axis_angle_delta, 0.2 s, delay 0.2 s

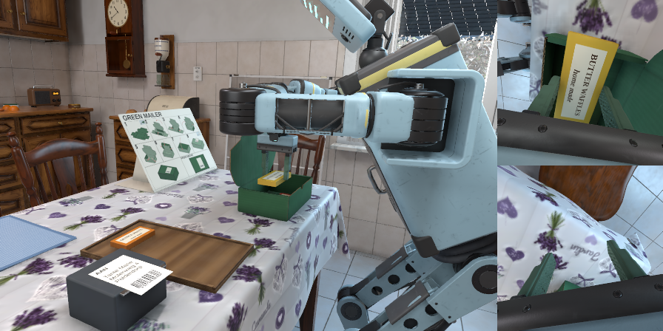R 423 -433 151, -1 -1 -100, -86 -52 2, 75. L 366 -38 123, 0 0 -100, 97 -24 0, 57. Base. Camera 246 968 394, 19 -95 -24, -98 -21 3

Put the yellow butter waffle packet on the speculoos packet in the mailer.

right position: 0.0 0.0 0.0
left position: -1.3 -6.7 -1.5; rotation: -0.97 -0.16 -0.18 0.3; gripper: 5.5
base: 0.0 0.0 0.0
